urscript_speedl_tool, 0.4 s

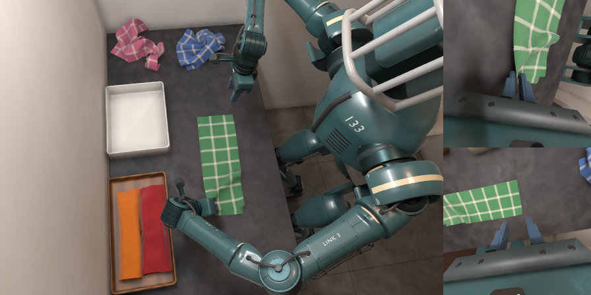R 88 895 601, -16 99 -3, -16 1 99, 37. L 31 1036 271, 47 83 29, 86 -51 7, 10. Camera 1063, 5 91 42, 100 -6 0

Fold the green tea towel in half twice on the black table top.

speedl(in_tool([0.000, 0.000, 0.000, 0.00, 0.00, 0.00]), a=5) # right
rq_move(170) # right
speedl(in_tool([0.000, 0.001, -0.004, 0.02, 0.00, -0.01]), a=5) # left
rq_move(210) # left
